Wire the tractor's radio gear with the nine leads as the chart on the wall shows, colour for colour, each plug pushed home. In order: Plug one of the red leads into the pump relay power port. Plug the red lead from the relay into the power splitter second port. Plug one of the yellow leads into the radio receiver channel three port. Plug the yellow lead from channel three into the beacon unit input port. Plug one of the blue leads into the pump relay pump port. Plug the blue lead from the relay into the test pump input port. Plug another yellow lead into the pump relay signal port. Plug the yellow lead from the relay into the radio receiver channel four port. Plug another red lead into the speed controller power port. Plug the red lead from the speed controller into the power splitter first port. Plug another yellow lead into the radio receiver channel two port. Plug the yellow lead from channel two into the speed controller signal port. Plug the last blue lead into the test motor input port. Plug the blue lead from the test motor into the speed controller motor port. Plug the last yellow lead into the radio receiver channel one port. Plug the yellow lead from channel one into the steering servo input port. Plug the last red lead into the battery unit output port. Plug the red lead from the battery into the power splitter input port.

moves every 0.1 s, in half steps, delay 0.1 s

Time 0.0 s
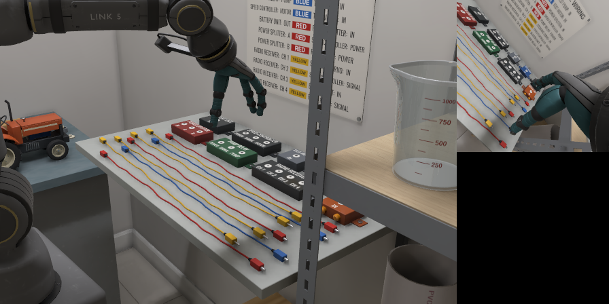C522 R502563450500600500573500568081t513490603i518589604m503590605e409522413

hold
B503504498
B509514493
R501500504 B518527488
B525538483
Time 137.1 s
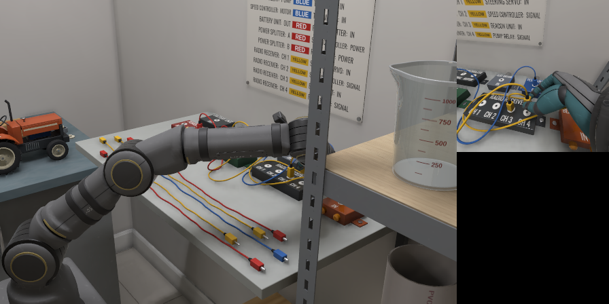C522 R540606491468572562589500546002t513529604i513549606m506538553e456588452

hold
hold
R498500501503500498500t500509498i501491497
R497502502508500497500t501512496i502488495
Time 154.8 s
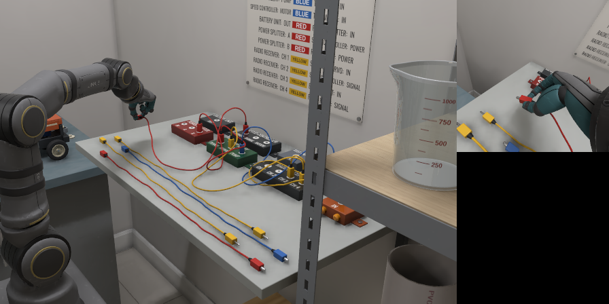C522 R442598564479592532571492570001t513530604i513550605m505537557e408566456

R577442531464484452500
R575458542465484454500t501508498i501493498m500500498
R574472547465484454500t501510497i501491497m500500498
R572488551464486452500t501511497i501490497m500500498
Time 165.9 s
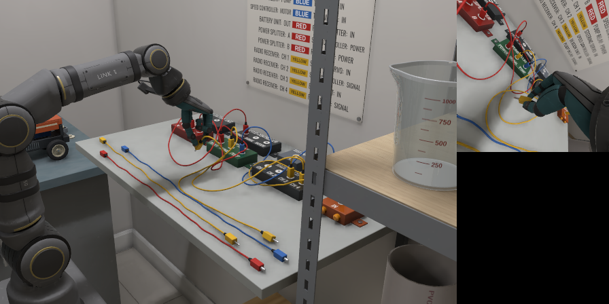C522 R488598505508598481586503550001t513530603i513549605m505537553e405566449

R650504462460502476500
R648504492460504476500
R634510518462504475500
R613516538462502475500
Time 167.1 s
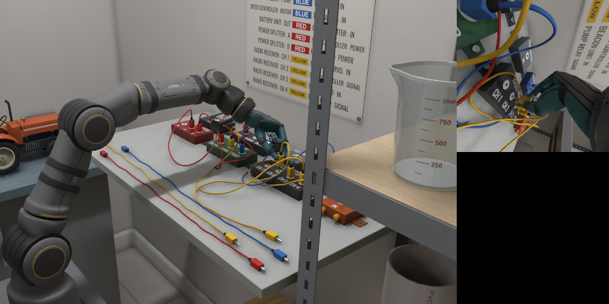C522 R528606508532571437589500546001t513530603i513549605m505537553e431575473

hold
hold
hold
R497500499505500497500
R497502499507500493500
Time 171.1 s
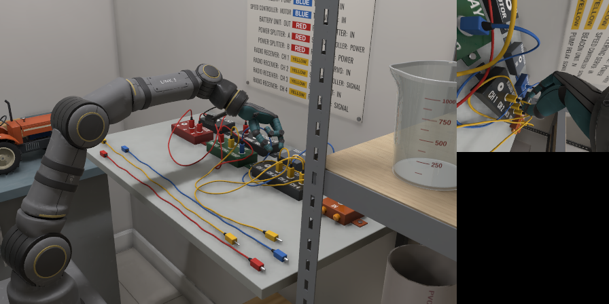C522 R524598509536571440588495547008t512525604i513555605m505537558e427573471

R486432416498488501500t501499500m500500502
R485452393498488501500
R483472382499486503500m500500502
R484494377499486503500m500500502
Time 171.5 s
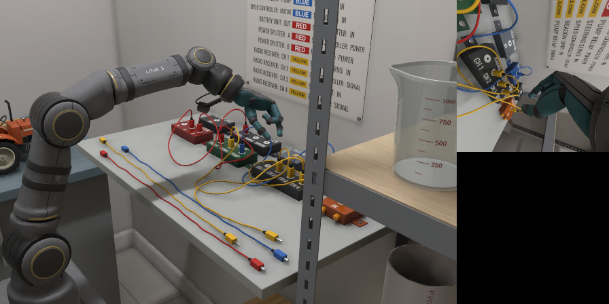C522 R522588493540571442584496554009t513524604i513555605m505536560e419568460

R486512373498486504500
R486536373497488502500m500500502
R489554373497488502500
R490578375499488503500
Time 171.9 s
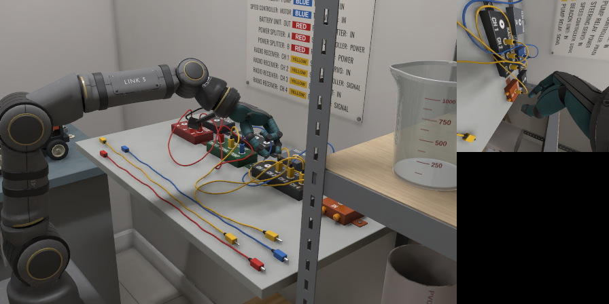C522 R520593471544570444580498560009t513524604i513555605m505536562e408566449

R491592380499486503500
R493600395499486503500
R495596415499488503500
R496582443499490503500
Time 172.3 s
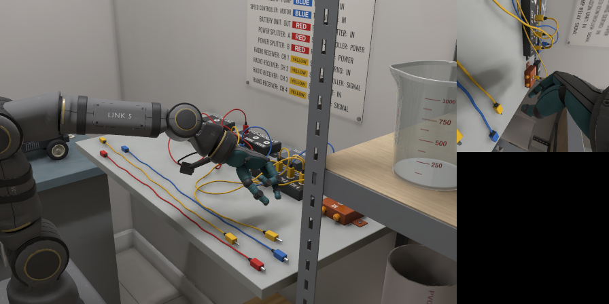C522 R518609452548571448574499567009t513524604i513555605m505536562e402566443

R497566466499492503500
R499548484
R501532494498498501500
hold
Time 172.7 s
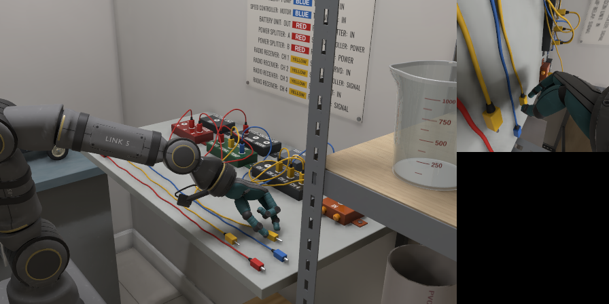C522 R518619448549571449572500570009t513524604i513555605m505536562e402566442

R501506502
R501502502
hold
hold
hold
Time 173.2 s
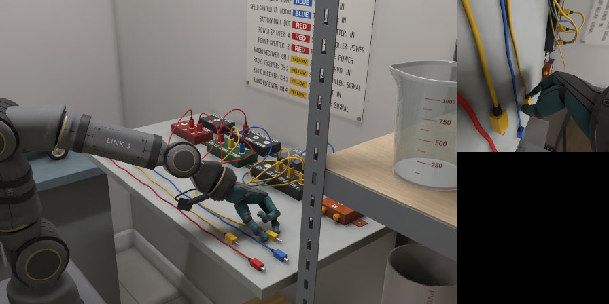C522 R518620448549571449572500569009t513524604i513555605m505536562e402566442

hold
R501500502
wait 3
R501500502t500504500i500495500
R499502503
Rt500504500i500495500
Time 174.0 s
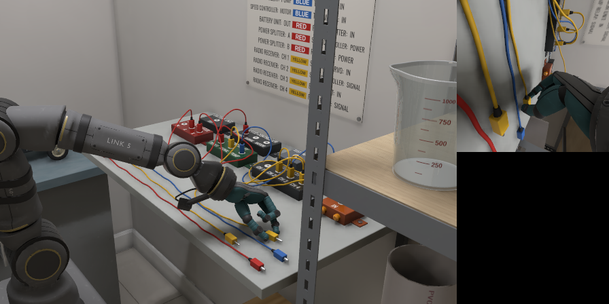C522 R518620448549571449572500570005t513526604i513552605m505536562e402566443

Rt500504500i501495500
Rt500504500i501495500
R500498500t500501500i500497499
R500492500501502502500t501505498i501493497m500500499
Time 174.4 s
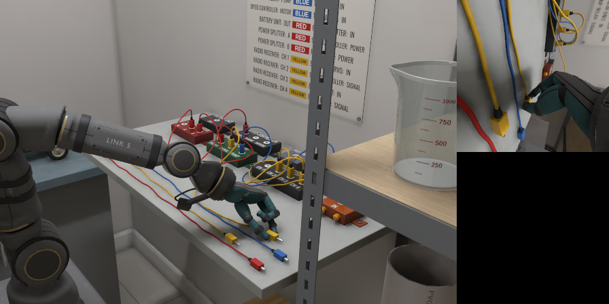C522 R518620449549571449572500569002t513528605i513550606m505536562e402566443

R501478502504502502500t501510496i502488495m500500497
R496456512510504505500t501507498i501494498
R486434523518504510500m500500497
R473414544527506516500m500500497
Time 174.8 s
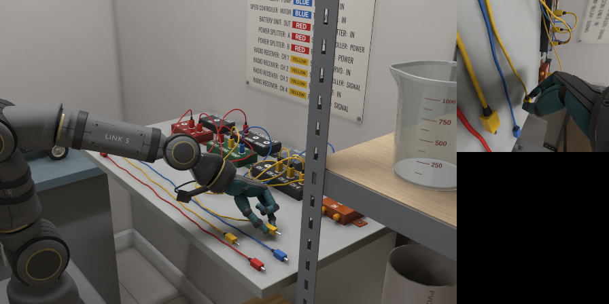C522 R517614450546574452573499568002t513528604i513548605m505536559e401567441

R463402560532508520500i501495498
R448404582536510522500i501494498m500500497
R439412597539510523500t501508497i501492497
R431428614539510523500t501510497i501491497m500500497
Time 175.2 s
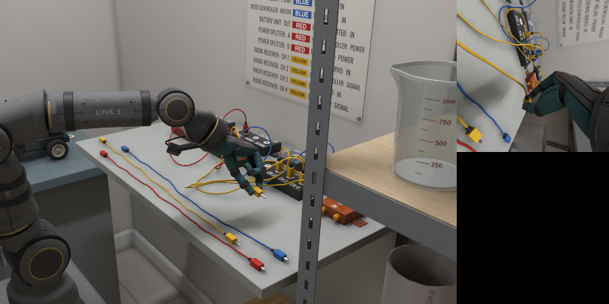C522 R508598463534588466577494563002t513528604i513548605m505536556e399567439

R427442626539510523500t501511496i502490496
R428460635539510523500t501512496i502488496
R433474639540510524500t501514495i502487495m500501498
R440488642540510524500
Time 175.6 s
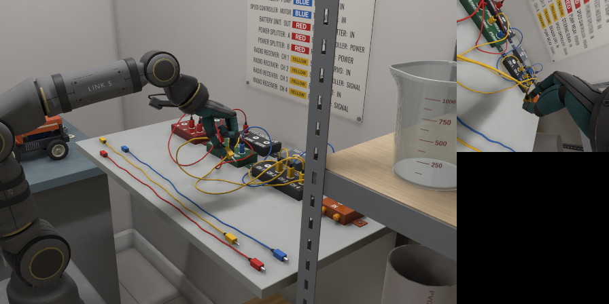C522 R495590486520597486582491557001t513529604i513548605m505537554e399567441

R449494645540510524500
R466500649539510523500
R484500651539510523500
R510502651539510523500
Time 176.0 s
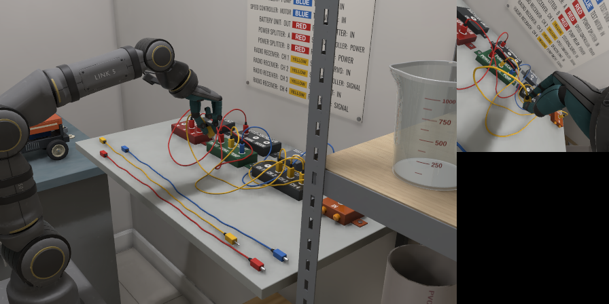C522 R487589513506599508587491549001t513529604i513548605m505538553e404566447

R536502646540510521500
R564504638540510521500
R582506630540510521500
R597518616540510521500
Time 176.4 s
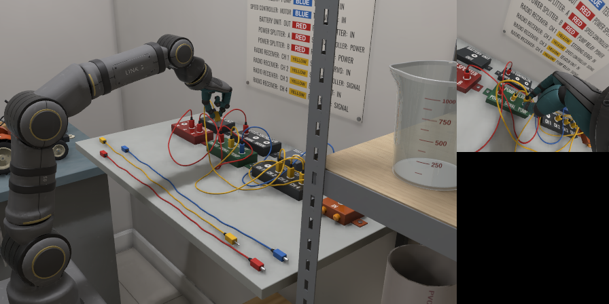C522 R495589538494595530591493542001t513529604i513548605m505538553e418568461

R603532600540510521500
R598550581542510520500
R588562565542510520500
R571568547539512520500
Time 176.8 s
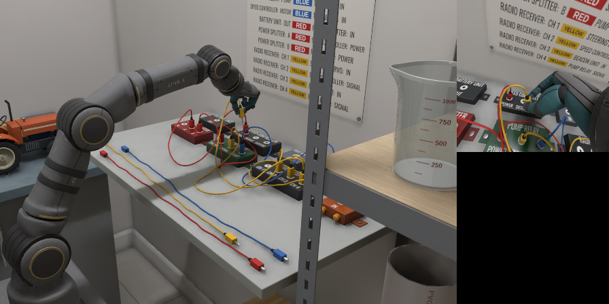C522 R510596555483584552594497535001t512529604i513548605m505538553e434576472

R556566531535510518500
R537552516528508513500
R520536506519506507500
R510518501509504503500t502508498i501491497
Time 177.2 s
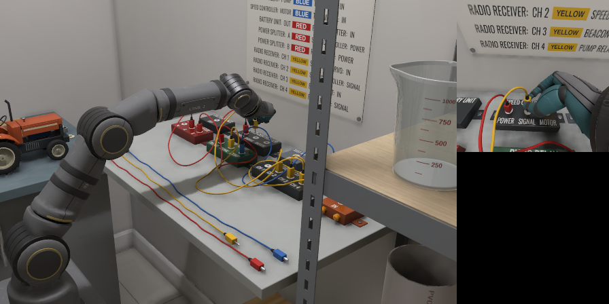C522 R517606560479572566595500530001t512529604i513548605m505538553e440579473

Rt502505499i501495498
hold
Rm500500501
hold
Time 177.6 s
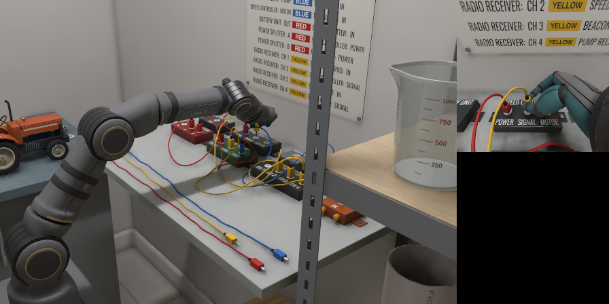C522 R518607560479571567596500529002t513528604i513549605m505538553e440579472

Rt501507498i501493498
R500502500501500502500t501511497i501490497
R500504500501500504500t502511496
R500506500t502512496i502489496m500500499
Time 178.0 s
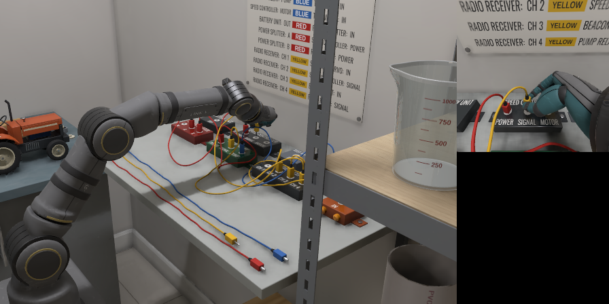C522 R518607560479570568596501529002t513529604i513549605m505538554e440580472

R500506500i502488496
R500510500501500502500
R500512500
R502510499
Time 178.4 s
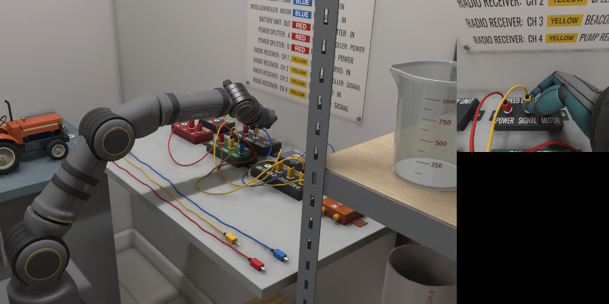C522 R518609560478570568596502529001t514529604i513549605m505538553e440580472

hold
Rt501513495i503485494
Rt501516494i503483493
Rt501518493i503480491
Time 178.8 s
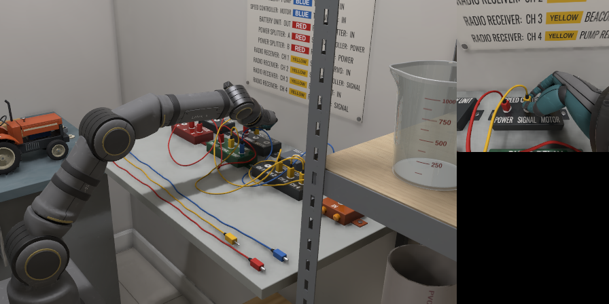C522 R518609560478570568596502529001t514529604i514548605m505537553e440580472

Rt502522491i504477489
R498506501t502524489i505475487
R496510501
R496516501
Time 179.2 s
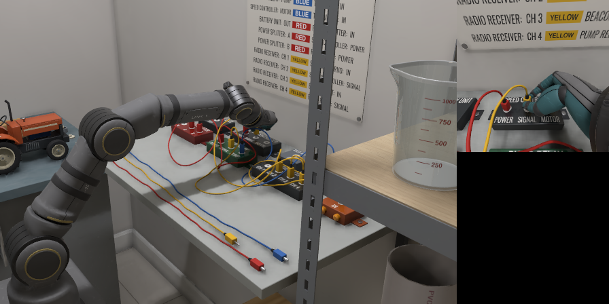C522 R518609560478570568596502529000t514530604i513548605m505537553e440580472

R496522501
R498522501
R498526501
R497528502
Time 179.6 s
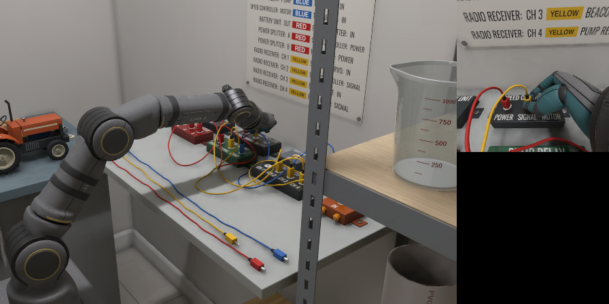C522 R517611560478569569596501529000t514530604i513548605m505537553e440579472

R497530502
hold
hold
R497520502
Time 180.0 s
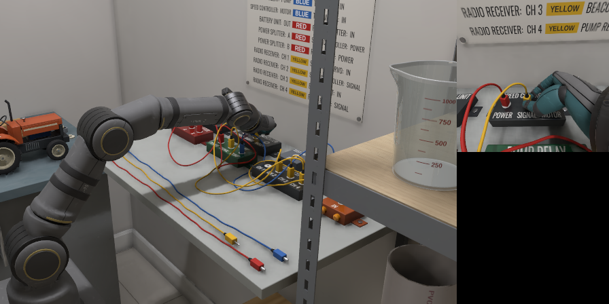C522 R517612560479569569596501529000t515531603i513549605m505537553e440579471

hold
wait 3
R500510500498500501500t500513495i503485494
R502502499500500500500t500501500i500498500
R502500499t500499500i500501500
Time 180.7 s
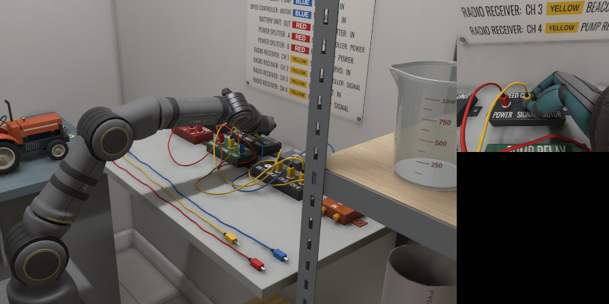C522 R517613559479569569596501529000t516531603i514550606m505537553e440579471

R503500501t499498500i499501500
Ri499501499
R502498499t499498500i499502500
R503488493t499496500i499504500
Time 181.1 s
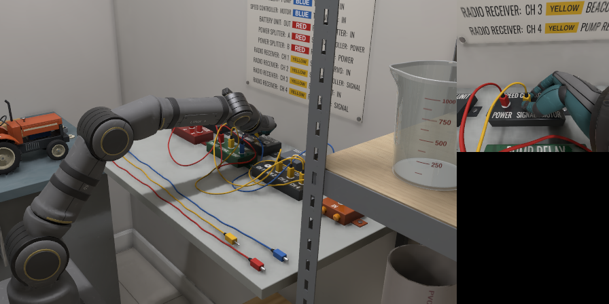C522 R517613560479569569596501529004t516528604i513552606m505537553e440579471

R504474488t500496500i500503500
R507448481t499498500m500500502
R506424477t499499500m500498503
R496410476500498500500t498499501m500499506
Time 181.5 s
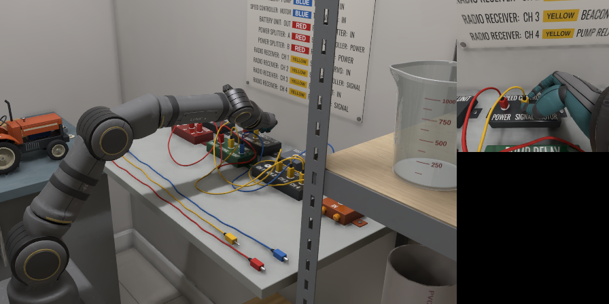C522 R518607557479569569596501529009t515525604i513555606m505537554e439578470

R480410480500496500500m500500504
R452422486500492500500m500500503
R429436489500490500500t499500500m500500502
R402456490499488498500
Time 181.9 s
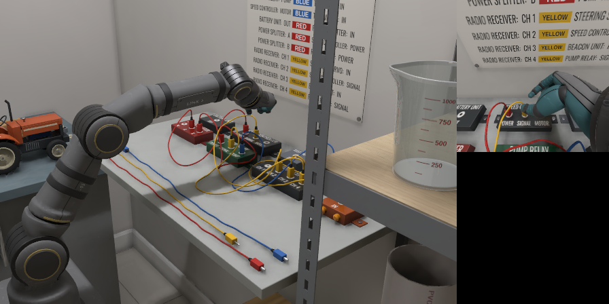C522 R513592554477569568595501532009t513524605i513555606m506536558e435575468

R384474490499486498500m500500502
R370488491500486500500m500500502
R368496491498486501500
R366498492498486501500m500500502
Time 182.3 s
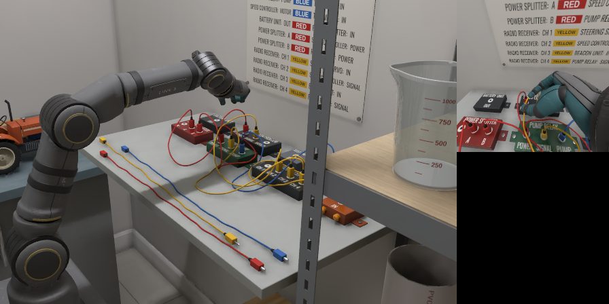C522 R493588553472569566592500539009t513524604i513555606m506536560e420568460

R369500493497486499500
R368508495498486501500m500501501
R367520498498486501500
R367538498498486501500
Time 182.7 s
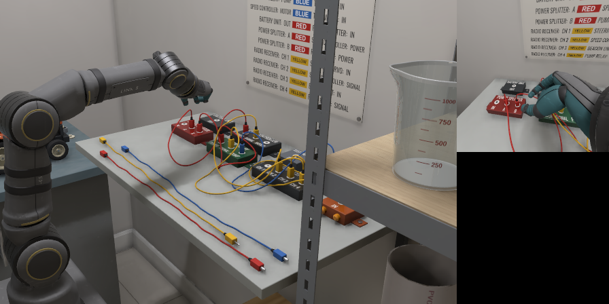C522 R470588551468570564589500546009t513524604i513555606m506536562e406566451

R367556498497486499500
R373576499497486499500
R379592500498486501500
R398600502498486501500
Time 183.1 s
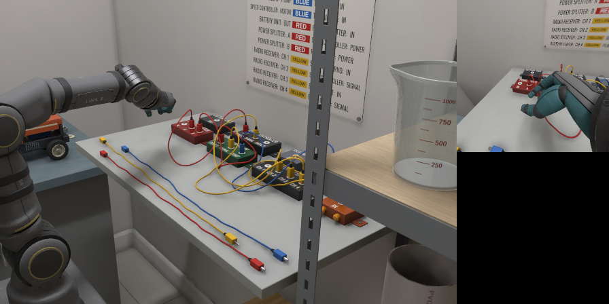C522 R446599551463571560585500553009t513524604i513555606m506537562e396567443

R419596500500486500500
R448582501500490500500
R471566500498492501500
R488548500
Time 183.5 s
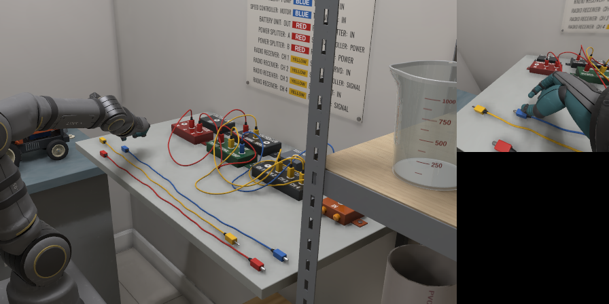C522 R433615551459570558581499559009t513524604i513555606m506537562e396567440

R497532499
R500516500500498500500
hold
hold
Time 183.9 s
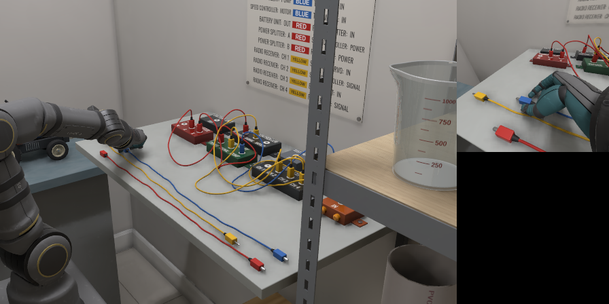C522 R431620551458571557580500560009t513524604i513555606m506537562e397567440

hold
hold
Rt499505500i500494500
R500502500
Ri500493500
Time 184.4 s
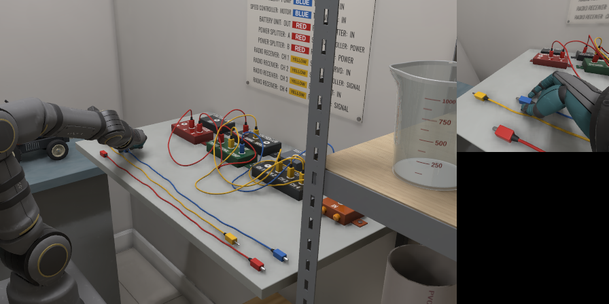C522 R431620551457571557580500560005t513526605i513552606m506537562e397567440

Rt500505500i501493500
Rt499501500i500497499
R501502502t500506498i501492497
R503492501t500512495i502487494m500500497
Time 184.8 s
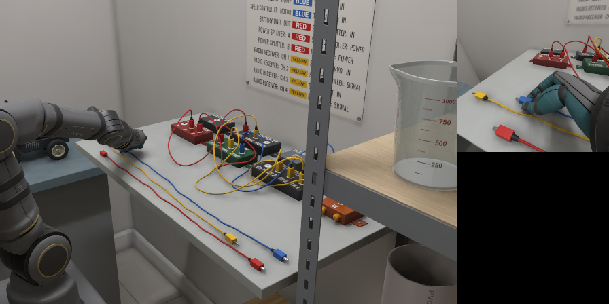C522 R431620551457571557580500560003t513528605i513549606m506537562e397567440

R505480497498500497500t501516494i503485493
R512456490493498490500t501513495i502488495
R522434479487494484500t501508498i501493498m500500497
R538412463480492477500t501506498i501494498
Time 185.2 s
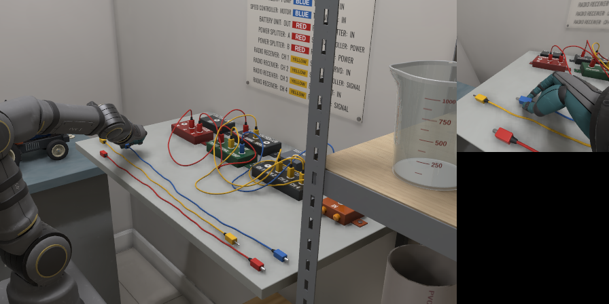C522 R433614550460574554579498561001t513529604i513548605m506537559e394568440

R553402449476490470500m500500497
R571402432473490465500m500500497
R585412421473490465500t500508498i501492498
R600428411473490465500t501510497i501491497m500500498
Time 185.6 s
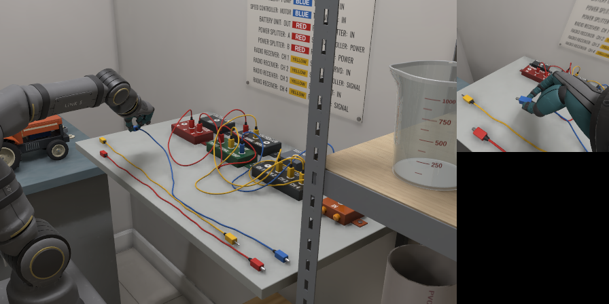C522 R444598539473588540574493567002t513528604i514548605m506537555e391568440

R609442407473488465500t501511497i502489496m500500498
R616460407470488465500t501512496i502487495
R620474412470488465500t501514495i502486494m500501498
R624486419472488464500t502515495
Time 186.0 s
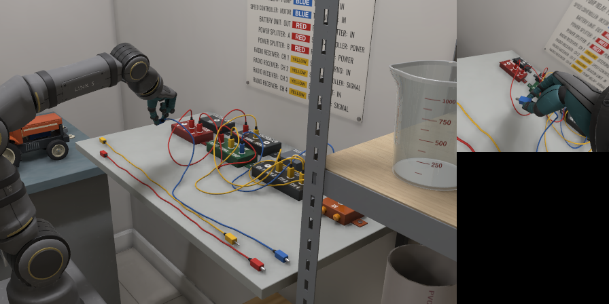C522 R464590523490597523567490573001t513528604i513548605m506537553e395567442

R631494429473488465500
R636498445473488465500
R642502462473490465500
R647502483472490464500
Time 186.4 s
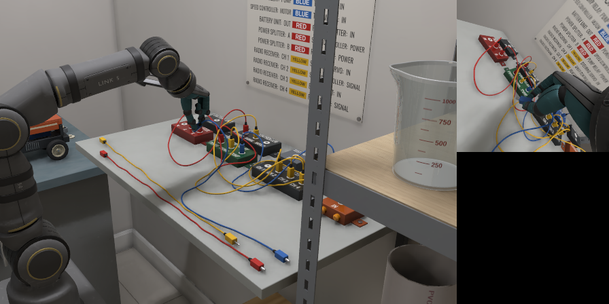C522 R488589512510599506560489580002t513529604i513548605m506538552e405566448

R647502506472490464500
R644504530472488464500
R642510549472488464500
R633520561473488463500
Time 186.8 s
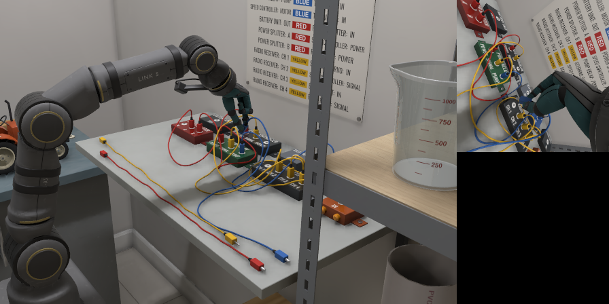C522 R513590514530595491552492585002t513529604i513548605m506538552e422568459

R622534571474488464500
R602552569474488464500
R585568564474488464500
R563572552476488463500
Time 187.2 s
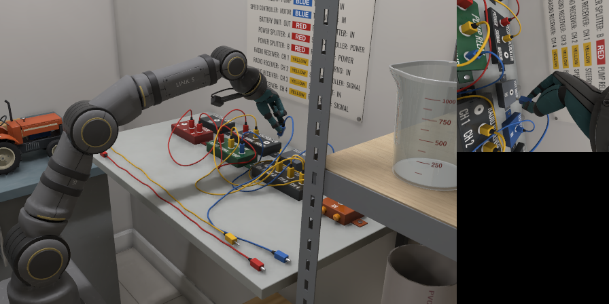C522 R533597525550584479544497590002t513529604i513548605m506538552e436576471

R545566540478490466500
R526550526483492473500
R513536516489494483500
Rt501512496i502489496
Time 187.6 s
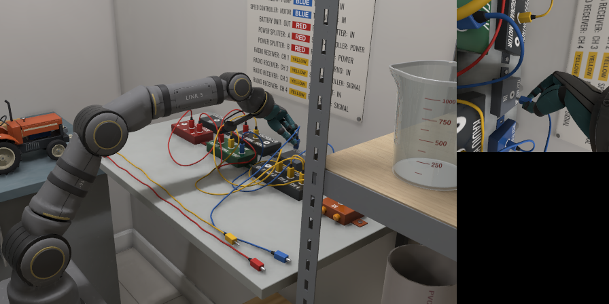C522 R540607530564572472539500592002t513529604i513548605m506538552e436579475

R501508504t501508498i501493498
Rt501506498i501494498
Rm500499501
hold
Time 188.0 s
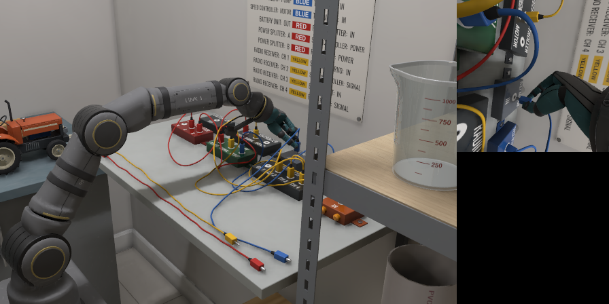C522 R540608531565571473539500592002t514528604i513548605m506538553e436579475

Rt501508498i501492498
R499500498503500498500t501512496i502489496
R499502498
R499504498502500496500t501512496i502487495
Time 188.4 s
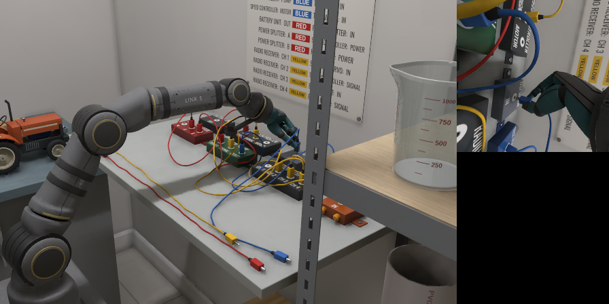C522 R539608531566571473539499592001t514529604i513548606m506537553e436578475

R502506499m500501499
R502508499
R502510499
hold
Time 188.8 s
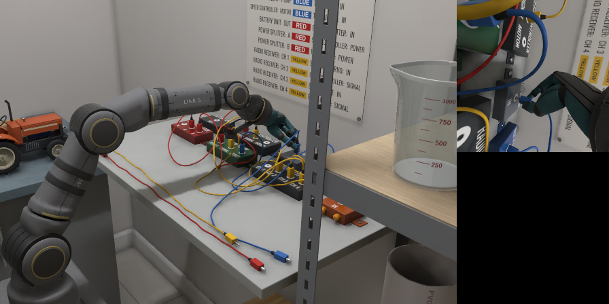C522 R539609531567570474539498592002t514529604i513548605m506538553e435578475

hold
Rt502515495i503485494
Rt502517494i503483493
Rt503520492i504480491
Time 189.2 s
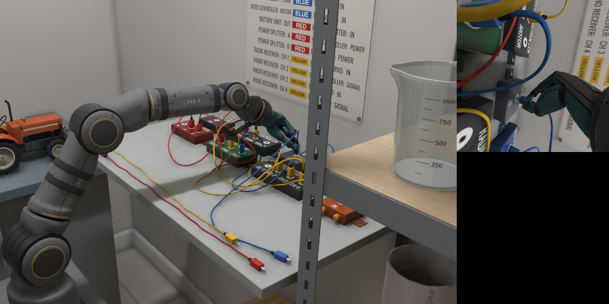C522 R539609531567570474539498592001t513529604i514548606m506538552e435578475

Rt503523490i504476488
R501508497t503525489i505474487
R501512497
R501516497
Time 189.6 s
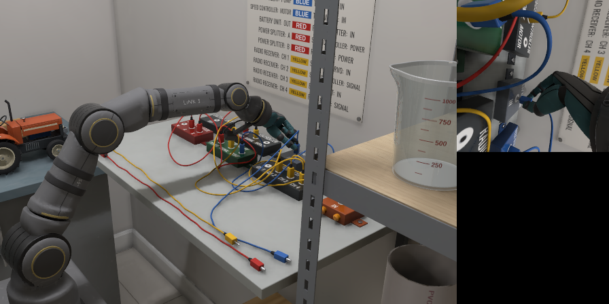C522 R539609531567570474539498592001t513530604i514548606m506538552e435577475

R502518496i505474486
R504522495
R503524493
R503526493
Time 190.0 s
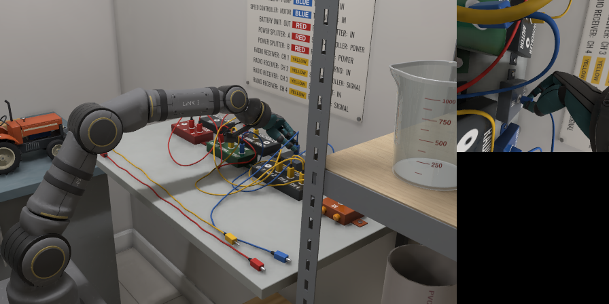C522 R539611530567569474538497592000t512531604i513549606m506538552e434577474

R503528493
hold
hold
Rt507522490
